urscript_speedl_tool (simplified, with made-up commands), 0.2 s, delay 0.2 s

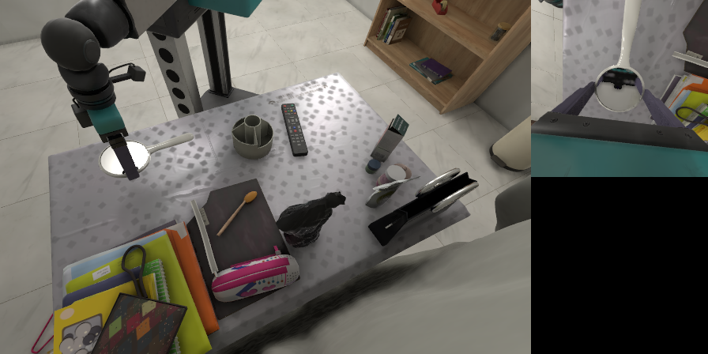R -328 501 358, -12 99 -7, 56 1 -83, 114. Camera 608, 3 85 52, 100 -3 0

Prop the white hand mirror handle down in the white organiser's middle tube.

speedl(in_tool([0.067, 0.021, -0.217, 0.01, -0.54, 0.04]), a=5)
rq_move(48)
